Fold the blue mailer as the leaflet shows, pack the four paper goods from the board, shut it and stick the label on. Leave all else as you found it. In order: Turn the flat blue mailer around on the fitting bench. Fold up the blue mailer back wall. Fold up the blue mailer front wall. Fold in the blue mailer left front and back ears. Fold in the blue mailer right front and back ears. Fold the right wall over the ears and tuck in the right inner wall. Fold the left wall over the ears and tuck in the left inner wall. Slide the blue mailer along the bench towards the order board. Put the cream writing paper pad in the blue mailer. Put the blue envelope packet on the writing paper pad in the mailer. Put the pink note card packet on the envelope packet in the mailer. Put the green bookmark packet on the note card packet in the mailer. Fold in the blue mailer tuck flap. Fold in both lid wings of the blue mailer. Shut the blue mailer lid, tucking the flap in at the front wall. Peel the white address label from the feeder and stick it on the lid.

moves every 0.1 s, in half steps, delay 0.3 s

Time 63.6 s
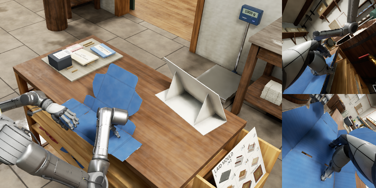C539 R473797532514597518432496573104t509488633i524612635m506613635r489613632e466769426 L422784521555578470431562537050t514477635i524414636m507409636r489406631e295778533

Rt501509502 L506494517503510503500t497516499i500492500m500492500r500492500
L508494519503510503500t498511500i500497500m500497500r500497500
L508498519503510503500t499507500
Rt501509502 L510498516503510503500t500499500i500504500m500504500r500504500
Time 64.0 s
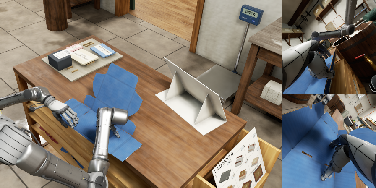C539 R473797532514597518432497573104t509489632i524612635m507613635r489613632e466769426 L423782523550580467433560543060t512488633i525411636m507411635r489411631e298775541

Rt501508502 L508498517502510502500t500497500
Rt501507501i505500500 L508498517502510502500t501496500i500505500m500505500r500504500
Rt501506501 L510498518503508503500t501494501i500503500r500503500
Ri505501500m502496501 L512500518503508503500t501495501i500505500m500505500r500505500
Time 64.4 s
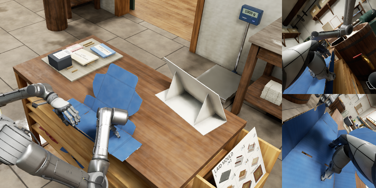C539 R473797532514597518432496573104t509488632i525611635m507613635r489613632e466769426 L424781526546582466434558548064t512491633i525412635m507411635r489411631e301772546

L512500518503508503500t501495500i500503500
L512500518502506502500t501496500i500505500m500505500r500505500
L515502519502506502500t501496500
L517504521505504505500t501496500i500504500m500504500r500504500
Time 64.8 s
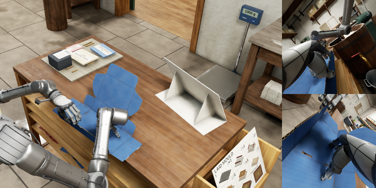C539 R473797532514597518432497573104t509488632i525613635m507613635r489613632e466769426 L425781529543583465435555552051t513484634i525417635m507417635r489416631e305769551

L520504524509498512500t501496500
L524510527515492521500t500499500i500501500m500500501e535486521
Rm502494501 L532520532523484530500t500494499i500504499m500502500
L529530528523484528500t501490498i499507499m500504499
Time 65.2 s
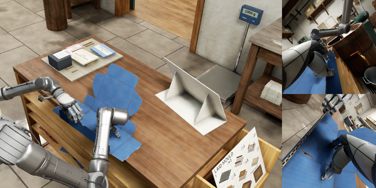C539 R474797532514597518432497573104t509489632i525613635m507614635r489613632e466769426 L428781533539585466435552556042t514479634i525422635m507422635r489421631e308767555

Ri503498500 L521540522516490515500t500502501i500499500m500500499
Rm501494502 L511540512t499505502
L505536505t498509503m500498501
L504534501t498511503
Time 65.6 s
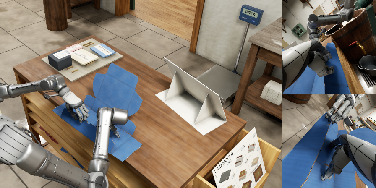C539 R474797532514597517432497573104t509489632i525613635m507614635r489613632e466769426 L432786539526595481422532554028t515470633i524427635m507424635r489422631e316764559

Rm502494501 L504532499t497515502
Lt497517503r502503499
Lt497520503r502504499
L503516495t496521504
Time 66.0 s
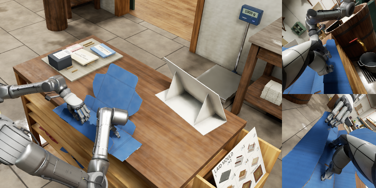C539 R473797532514597518431496572104t509488632i525611635m506613636r489613632e466769426 L433788541526595484421530554028t516466632i525422635m507422635r488419632e317764558

L500494492t496523504r502505500
L493474485492508493500t496525503
L481460480483514479500t496521501
L471462472477518472500r499499500
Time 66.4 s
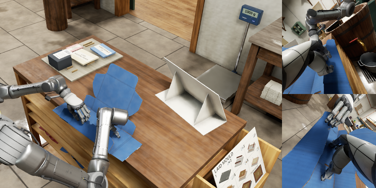C539 R473797532514597518431496572104t509488632i525612635m506613635r489613632e466769426 L433788540526595484421530554030t516469633i525422635m507422636r488421631e317765558

L468472466478518474500t499504500r499498500
Ri503501499 L469484460484514481500t500499500
L470496455t501494500r500499500
Ri504502499m502494501 L473502459497502497500t501491500
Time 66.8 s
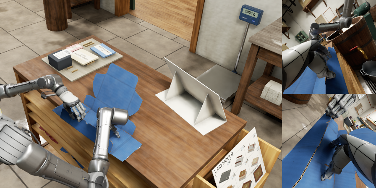C539 R473797532514597518431496573104t509488632i525612635m506613635r489613632e466769426 L429781535535589471431546556052t512491635i525422635m507422636r489423631e312764558

Ri504503498 L478504466t502490499
L487504478t502491499
Ri504504498 L495502489t501494499
Rm502493501
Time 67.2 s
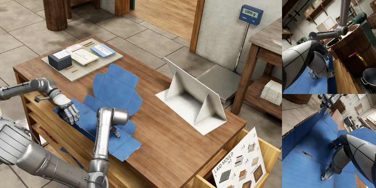C539 R473797532514597518431497572104t509488632i525612635m506613635r489613632e466769426 L423779527540585465437553557046t513484635i525422635m507422636r489422631e305767554

Ri504505498
Lt500499500
hold
R499526494i504505497 L498498500t500502500i500498500m500498500r500497500
R499502494 L480484502t499505500i500494500m500494500r500494500
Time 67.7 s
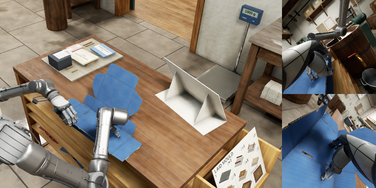C539 R473797532514597518431497573104t509489632i525613635m506613635r489613632e466769426 L422780525540585465437553556038t514477634i525422635m507422636r489422631e303768553

R493478497495496505500m502492502 L463468508498496500500t499509500i500491500m500491500r500491500
R464466514485490514500i502505498 L456462524489482505500t498510500i500490500m500490500r500490500e447492491
R439468530473486518500t500499500i499502499m499502500 L457464538479466507500t498511500i500490500m500490500r500489500
R443500529475488516500t499497500i497499500m498506499 L464474549471452508500t498511500i500490500m500489500r500489500
R467530518484492512500 L473482555469446509500t498511500i500489500m500489500r500490500
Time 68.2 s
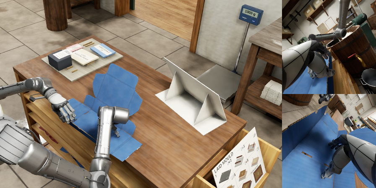C539 R473795532511598515430497572101t509493633i528614634m508606636r489613632e467768426 L417776527540585465435553554053t513483634i525415635m507415636r489414631e299766554

R487540505t500498500i498501500m499503499 L480486558468444511500t498510500i500489500m500489500r500490500
R498530498 L483488553468446511500
R501528496m500503500 L488506546473454508500e484534436
L492530539480466504500
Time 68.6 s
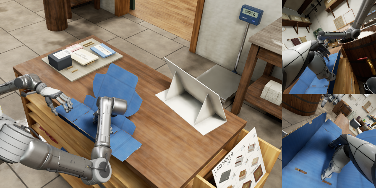C539 R463796537500600500425500566103t509490633i525609636m507611635r489613632e468764438 L411770538547580463419556518081t511498634i525401635m507400636r489400632e286767547

Rm500503502 L500560529488480501500
Rm500504502 L506576517493490497500
L508572508
Rt500501500m499505502 L505552505500500498500
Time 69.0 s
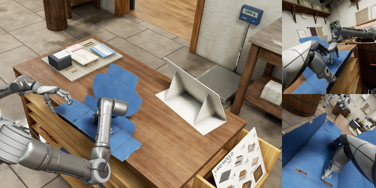C539 R463797537499600503425498566104t509489633i525612635m507611634r489613632e467764439 L408773547554576463416552484091t510502634i525396635m507395636r489395632e281772535

L503528503
R499524496t500502501m499506503
hold
Rm499507502
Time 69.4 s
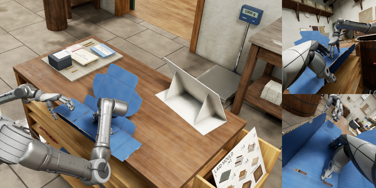C539 R463797537499600503425497566104t509489633i525612635m507610634r489613632e467764439 L409785548556574463417553481091t510502634i525396635m507395636r489395632e281774531

L502500502
Rm499508501 L513500513500498500500
L528502527500496500500
Rm498509500 L548502541500494500500
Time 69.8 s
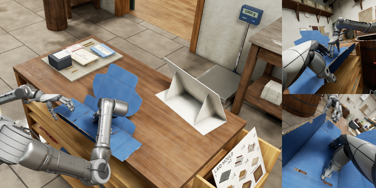C539 R463797537498600504425496566104t509490633i525612635m507611636r489613632e467764438 L409786548556574463417553481091t510502634i525395635m507395636r489395632e281774531

Rt500501500 L563504545500492500500e569518516
Rm498509500 L577502534498488500500t500500499
Rm498510500 L580502517497484503500
Rt500502500 L547502516490478502500
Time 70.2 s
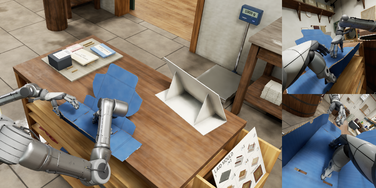C539 R463797537498600504425496566104t509490633i525612635m507611636r489613632e467764438 L417786554557574464418553479091t510502634i525396635m507395636r489395632e287775534

L506506529482474500500
Rt500502500m498510499 L465508547473472500500t500498501
Rt500503500m498510499 L443510558467472501500
Rt501504501 L434510564465470500500
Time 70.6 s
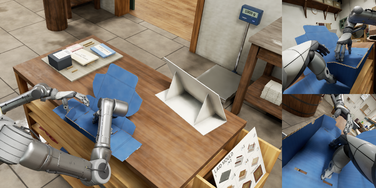C539 R463797537498600503425497566104t509490633i525612635m507611636r489613632e467764438 L429787559560573467420550466092t510504633i525395635m507395636r489395632e302781532

Rm498509500 L439510565465472500500e478506476
L464512569467478501500
L494512573467484501500
L522512579469492501500t500501500
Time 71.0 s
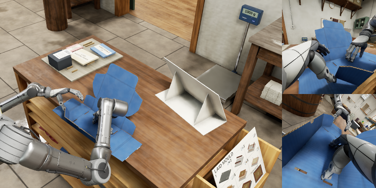C539 R463797537499600503425497566104t509490632i525612635m506613635r489613632e467764438 L418788571567565464430539440091t510502634i525395635m507395636r489395632e297782526

L537510576471496500500
L546506541480506500500
L546504502488514501500
L542502476492520500500
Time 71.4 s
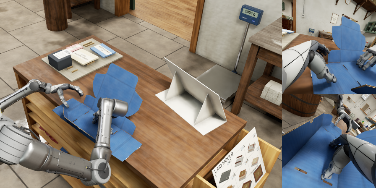C539 R463797537499600503425497566104t509490632i525612635m506613635r489613632e467764439 L418790586570556456436523427091t510502634i525395635m507395636r489395632e300781530

L535500466494522499500
L509502459496526501500
Rm499507501 L478502456498530500500
L460502456500532500500
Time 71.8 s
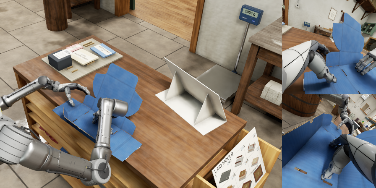C539 R463797537499600503425497566104t509490632i525612635m506614635r489613632e467764438 L427791586565550443428516432092t510503634i525395635m507395636r489395632e309778540

Rm499505501 L457502452500530500500i500502501
L460502447500522500500i500504501
L468502446
Rm499504501 L483502451500498500500i500506501
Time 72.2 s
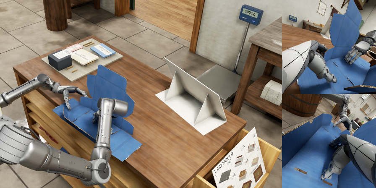C539 R463797537499600503425497566104t509490632i524612635m506615635r489613632e467764438 L422791576552550431416515448093t510503634i525393635m507395636r489395632e308776543

L501502459500488500500
Rm499503501 L526504470498476500500e504528446
L548506475498470500500i501502500e525536435
L563504470500470500500e544538431
